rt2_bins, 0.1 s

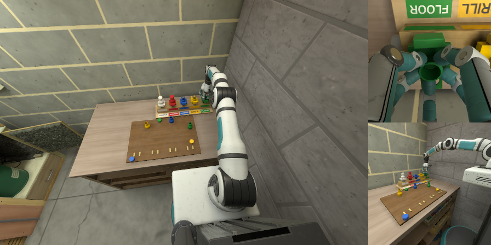R 792 -104 134, -1 1 -100, 81 59 0, 25, tips 0 -19 145, 20 -6 146, 13 17 145, -12 17 146, -18 -6 146. Base. Head -7 54. Camera 16 178 876, 58 -7 -81, -12 -99 0

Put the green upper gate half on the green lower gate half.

0 128 128 128 128 128 128 213 128 128 128 130 128 128 129 129 128 128 129 128 126 128 128 128 128 128 128 128
